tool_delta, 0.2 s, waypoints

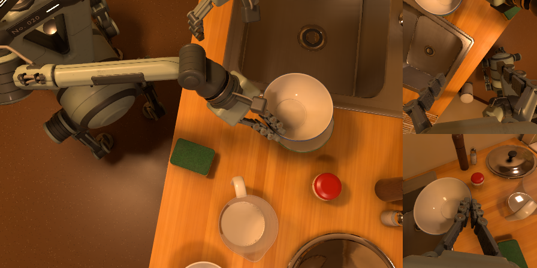R 139 768 168, 67 69 -30, -61 27 -74, 4. L 37 680 372, 0 100 0, -82 0 -58, 116. Camera 1839, -1 98 21, 100 1 0

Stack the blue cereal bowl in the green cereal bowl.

R503501502501501500497 L499500500
